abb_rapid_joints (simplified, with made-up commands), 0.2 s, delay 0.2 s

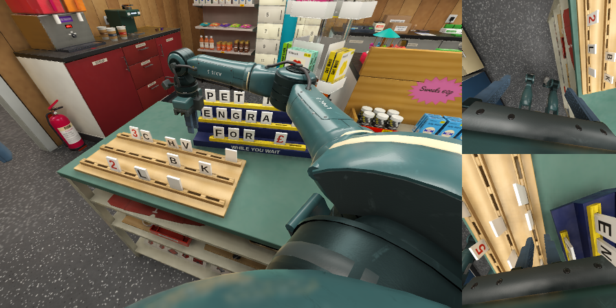R joints 90 43 -85 67 -92 94 -6, 571 -325 124, 0 0 -100, 50 -87 0, 22. L joints 125 28 -101 89 -60 97 -120, 448 106 307, 0 0 -100, 0 -100 0, 110. Torso joints 336. Base. Head -43 41. Camera 91 -57 471, 55 -51 -66, -68 -73 0
T_ROB_R: MoveAbsJ [89.9,43.3,-85.4,67.0,-91.6,94.2,-6.1], v10, fine, tool0;
T_ROB_R: g_MoveTo 21.8;
T_ROB_L: MoveAbsJ [124.8,27.6,-100.7,89.0,-59.6,96.7,-119.8], v10, fine, tool0;
T_ROB_L: g_MoveTo 110.0;
Set_torso [335.6];
Set_base [0.0,0.0,0.0];
Set_head [-43.0,41.4];

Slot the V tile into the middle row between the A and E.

T_ROB_R: MoveAbsJ [90.2,38.0,-87.2,63.0,-91.0,92.7,-3.2], v150, fine, tool0;
T_ROB_L: MoveAbsJ [124.7,27.7,-100.6,89.0,-59.7,96.7,-119.8], v10, fine, tool0;
Set_base [0.0,-0.1,0.0];
